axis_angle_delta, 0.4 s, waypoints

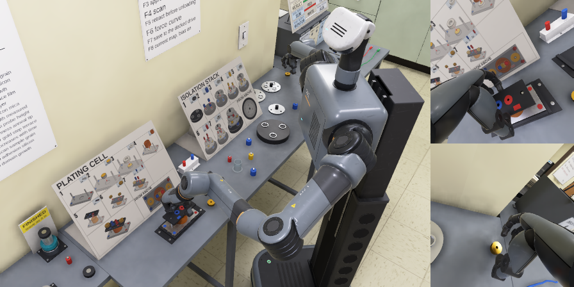R -41 -883 36, 0 0 -100, 25 -97 0, 24, tips 17 19 108, 26 74 109, 6 44 75, -13 40 67. L 562 60 63, -8 8 -99, -82 56 11, 30, tips 18 -15 110, 27 -77 110, 6 -45 63, -14 -43 56. Base. Camera 505 948 1167, -6 -74 -67, -100 8 0

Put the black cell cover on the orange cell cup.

right position: 0.0 0.0 0.0; gripper: 2.3; thumb: 0.0 0.0 0.0; index: 0.0 0.0 0.0; middle: 0.0 0.0 -0.1; ring: 0.0 0.0 -0.1
left position: -0.1 0.0 -0.8; gripper: 1.5; thumb: 0.3 -1.3 -0.3; index: -0.1 1.1 -0.3; middle: 0.0 0.0 0.0; ring: 0.0 0.0 0.0
